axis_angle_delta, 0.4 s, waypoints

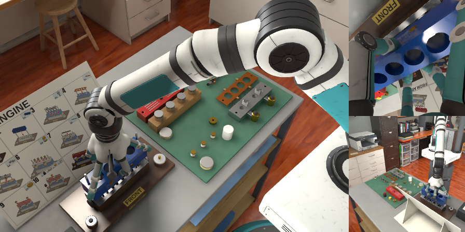R 520 393 128, 5 2 -100, 99 11 5, 50, tips 0 -35 146, 103 -35 137, 18 27 147, -18 27 146, -102 -36 138. Base. Camera 43 588 951, 47 -41 -78, -65 -76 1

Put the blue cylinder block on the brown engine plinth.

position: -0.2 0.1 -1.4; rotation: -0.82 -0.52 0.26 1.3; gripper: 3.5; thumb: 0.0 3.1 -1.7; index: -0.3 0.2 0.3; middle: 0.3 -2.7 -1.0; ring: -0.5 -2.9 -1.1; little: 0.2 0.3 0.2
base: 0.0 0.0 0.0
